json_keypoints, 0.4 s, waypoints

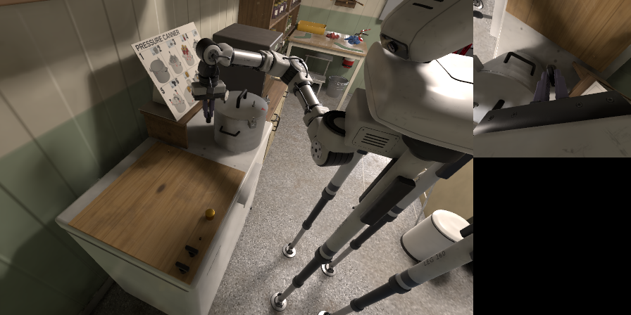R 695 -23 1071, 0 1 -100, 73 69 1, 11. Base. Camera 380 608 1528, 20 -69 -69, -93 -36 9
{"arm": {"points": [694.8, -24.3, 1190.5, 683.7, -34.0, 1070.4, 706.1, -12.8, 1070.6]}, "base": [0.0, 0.0, 0.000]}

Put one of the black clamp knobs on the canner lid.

{"arm": {"points": [746.4, -164.1, 1228.6, 738.3, -168.5, 1108.6, 755.8, -159.0, 1108.7]}}
